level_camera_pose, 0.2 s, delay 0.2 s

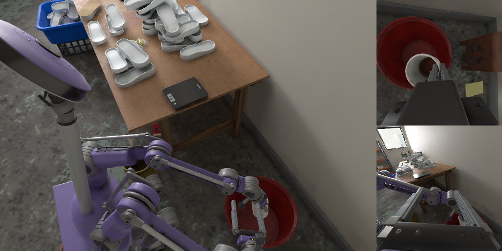R 167 946 336, 2 16 99, 97 24 -6, 80. L 321 1302 446, 42 90 -9, 43 -29 -85, 7. Camera 1775, -3 80 59, 100 4 0
R542736334502516599597524494080 L580825361542590491543471415007

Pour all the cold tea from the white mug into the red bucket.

L590828355554578468537444426000
